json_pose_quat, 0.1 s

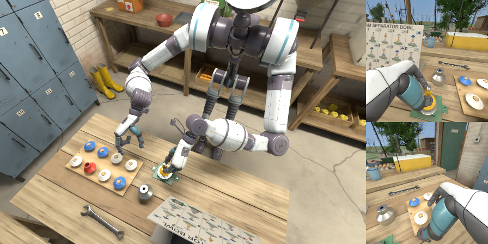R 711 -302 113, 38 40 -84, 74 -68 1, 48, tips 21 11 153, 21 104 155, 9 55 92. L 717 -109 92, 24 -49 -84, -90 -43 0, 8, tips 21 -38 153, 24 -77 155, 9 -56 79. Base. Camera 1013 90 899, -56 -23 -79, -40 92 2
{"right": {"position": [0.711, -0.302, 0.113], "rotation": [0.111, -0.877, -0.386, -0.265], "gripper": 0.048, "thumb": [0.021, 0.011, 0.153], "index": [0.021, 0.104, 0.155], "middle": [0.009, 0.055, 0.092]}, "left": {"position": [0.717, -0.109, 0.092], "rotation": [0.151, 0.810, -0.513, 0.242], "gripper": 0.008, "thumb": [0.021, -0.038, 0.153], "index": [0.024, -0.077, 0.155], "middle": [0.009, -0.056, 0.079]}, "base": [0.000, 0.000, 0.000]}

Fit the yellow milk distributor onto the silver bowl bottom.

{"right": {"position": [0.725, -0.318, 0.097], "rotation": [0.089, -0.893, -0.349, -0.270], "gripper": 0.046, "middle": [0.009, 0.055, 0.093]}, "left": {"position": [0.709, -0.091, 0.121], "gripper": 0.016, "thumb": [0.021, -0.032, 0.153], "index": [0.023, -0.084, 0.155], "middle": [0.009, -0.056, 0.082]}}
